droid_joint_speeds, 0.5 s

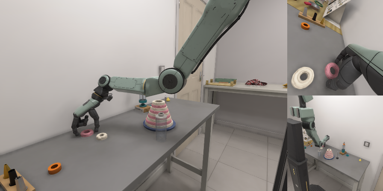R joints -19 27 66 30 -70 -56, 633 303 19, 1 1 -100, 34 94 1, 46, tips 19 11 149, 20 100 150, 8 52 89, -13 49 80. Torso joints 759. Camera -10 541 329, 68 -70 -22, -72 -70 -3

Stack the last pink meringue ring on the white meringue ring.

[0.00, 0.00, -0.01, 0.01, 0.00, 0.00, 0.75, 0.000, 0.009, -0.001, 0.000, -0.010, 0.000, 0.000, 0.000, 0.000, 0.000, 0.000, 0.000, 0.000]
